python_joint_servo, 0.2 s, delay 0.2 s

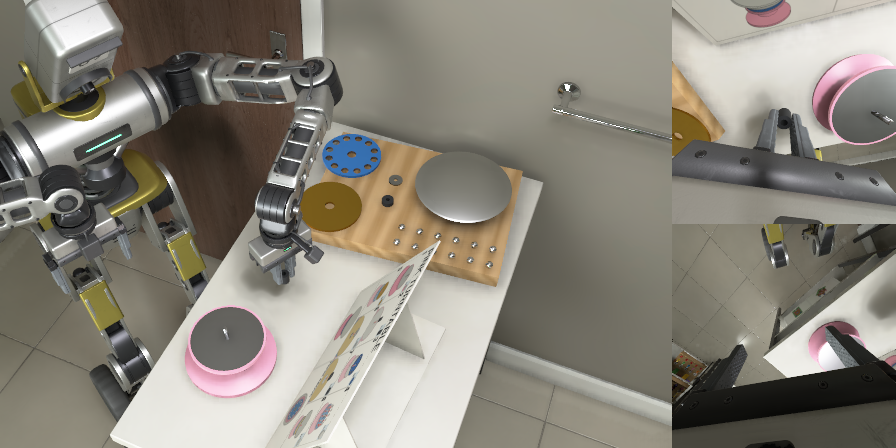R joints 128 44 -102 123 -59 89 -104, 320 -140 233, 0 0 -100, 0 100 0, 110. L joints 106 36 -106 94 102 -83 55, 470 155 123, 0 1 -100, -2 -100 -1, 18. Torso joints 406. Base. Camera 1205 -287 1307, -50 39 -77, 62 78 -1
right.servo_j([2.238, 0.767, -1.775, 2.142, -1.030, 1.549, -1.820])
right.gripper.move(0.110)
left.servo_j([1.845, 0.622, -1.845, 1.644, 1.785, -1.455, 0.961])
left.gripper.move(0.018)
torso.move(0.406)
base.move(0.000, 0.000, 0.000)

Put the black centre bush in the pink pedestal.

right.servo_j([2.238, 0.768, -1.775, 2.142, -1.029, 1.549, -1.821])
left.servo_j([1.842, 0.314, -1.798, 1.423, 1.847, -1.478, 1.048])
left.gripper.move(0.009)
